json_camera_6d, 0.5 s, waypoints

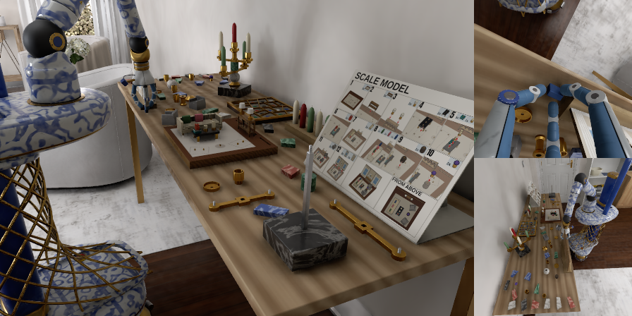R -375 -220 1588, 0 89 46, -34 -43 84, 27, tips 0 -22 147, 19 11 147, -18 11 146. Base. Camera 1231, 0 -92 -40
{"arm": {"position": [-0.375, -0.220, 1.588], "rotation": [-0.941, 0.157, -0.299, -0.338, -0.433, 0.836], "gripper": 0.027, "thumb": [0.000, -0.022, 0.147], "index": [0.019, 0.011, 0.147], "middle": [-0.018, 0.011, 0.146]}, "base": [0.000, 0.000, 0.000]}

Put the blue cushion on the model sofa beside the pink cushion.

{"arm": {"position": [-0.376, -0.217, 1.589], "rotation": [-0.941, 0.159, -0.299, -0.339, -0.435, 0.834], "gripper": 0.021, "thumb": [0.000, -0.017, 0.147], "index": [0.016, 0.009, 0.147], "middle": [-0.015, 0.009, 0.146]}, "base": [0.000, 0.000, 0.001]}
